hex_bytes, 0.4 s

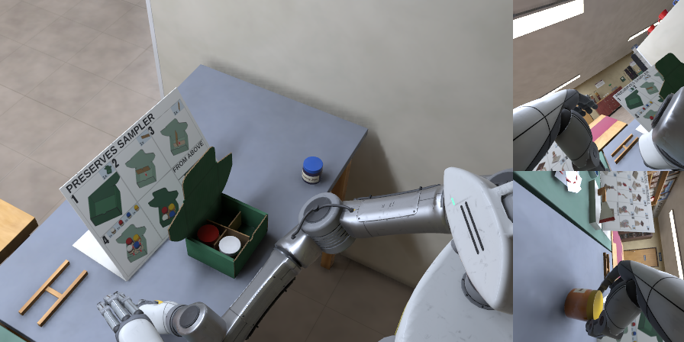R -231 1293 688, -7 74 67, -100 -1 -9, 32, tips 13 17 134, 16 84 136, 7 47 80, -11 43 71. L -239 1098 551, -41 77 49, 49 64 -59, 104, tips 8 16 130, 25 -119 131, 6 -119 132, -11 -120 128. Base. Camera 1354, 0 76 66, 100 0 0

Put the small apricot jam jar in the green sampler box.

73D7B97437F88017F4D8480E8BF7DC8067637E18008017D28008017CF800800800800800800000800800800800800800800800800800800800800800800
